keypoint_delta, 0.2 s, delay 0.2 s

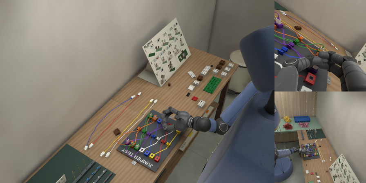R 133 1375 1207, -76 39 52, 33 -46 82, 0, tips 0 -4 155, 15 3 158, -15 4 157. Base. Camera 1445, -1 69 72, 100 1 0

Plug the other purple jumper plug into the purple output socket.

R506493498499500499499500499t500500499i500501499m500500500 B500500500
